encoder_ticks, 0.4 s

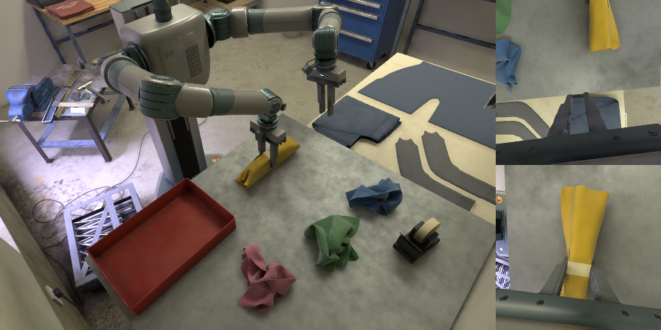R joints 107 12 -117 99 -76 65 -9, 574 -2 35, 0 -1 -100, 100 -2 0, 43. L joints 93 44 -80 104 -94 96 -30, 641 242 157, 17 0 -99, -99 0 -17, 24. Torso joints 658. Base. Camera 1131 -593 887, -51 45 -73, 70 71 -5
3263,2184,714,3170,1181,2789,1941,43,3105,2544,1140,3227,981,3145,1701,24,658,0,0,2048

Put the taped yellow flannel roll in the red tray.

3266,2185,716,3171,1183,2791,1940,33,3105,2545,1140,3227,981,3145,1701,24,658,0,0,2048
